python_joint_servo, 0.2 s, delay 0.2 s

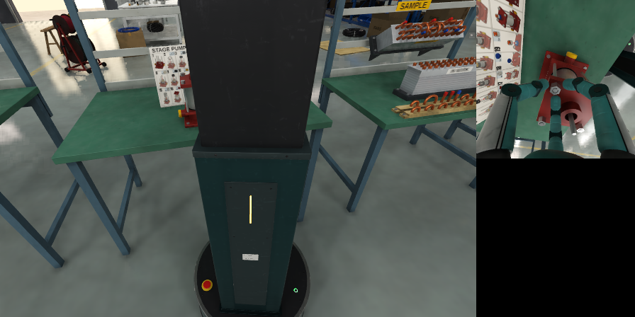R joints -29 28 80 -16 -73 -154, 537 228 991, -3 1 -100, -100 -6 3, 28, tips 0 -22 152, 20 11 152, -19 11 153. Torso joints 824. Base. Camera -544 -9 1328, 78 7 -62, 7 -100 -3
arm.servo_j([-0.510, 0.492, 1.401, -0.271, -1.281, -2.691])
arm.gripper.move(0.028)
arm.move_thumb(0.000, -0.022, 0.152)
arm.move_index(0.020, 0.011, 0.152)
arm.move_middle(-0.019, 0.011, 0.153)
torso.move(0.824)
base.move(0.000, 0.000, 0.000)

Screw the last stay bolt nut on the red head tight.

arm.servo_j([-0.483, 0.475, 1.427, -0.131, -1.241, -2.913])
